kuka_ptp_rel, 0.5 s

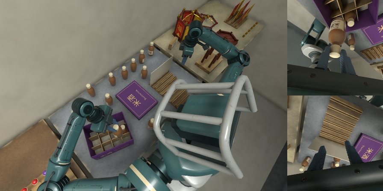R joints 91 83 -64 115 102 -114 0, 341 -399 314, 0 0 -100, -57 82 0, 48. L joints 83 50 -63 116 124 -104 -71, 313 152 293, -39 -26 -88, 56 -83 0, 26. Torso joints 370. Base. Camera 89 227 1008, 31 -36 -88, -71 -71 4

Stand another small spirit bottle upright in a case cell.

R: PTP_REL {A1 0.15, A2 -0.15, A3 0.12, A4 -0.26, A5 0.08, A6 -0.29, A7 -0.05}
L: PTP_REL {A1 3.97, A2 9.30, A3 -6.45, A4 -3.75, A5 0.56, A6 -6.36, A7 -20.19}
L: GRIP(0.0)
SET_torso({t1 -1.9})
